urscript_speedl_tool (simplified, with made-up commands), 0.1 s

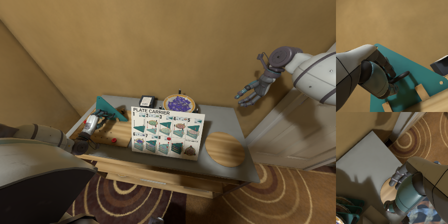R 423 418 509, -71 70 -8, 70 71 4, 44, tips 22 26 153, 30 90 154, 6 90 154. L -458 610 546, 14 49 86, -9 87 -48, 20, tips 22 -38 154, 30 -79 155, 6 -78 154. Base. Head 22 46. Camera 709, 0 72 70, 100 0 0

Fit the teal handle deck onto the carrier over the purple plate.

right: speedl(in_tool([0.000, 0.000, 0.000, 0.00, 0.00, 0.00]), a=5)
right: rq_move(161)
right: set_thumb([0.000, 0.000, 0.000])
right: set_index([0.000, 0.000, 0.000])
right: set_middle([0.000, 0.000, 0.000])
left: speedl(in_tool([0.000, 0.000, 0.000, 0.00, 0.00, 0.00]), a=5)
left: rq_move(216)
left: set_thumb([-0.001, -0.024, 0.000])
left: set_index([0.000, 0.019, 0.000])
left: set_middle([0.000, 0.014, 0.000])
set_base([0.000, 0.000, 0.00])
set_head([0.00, 0.00])
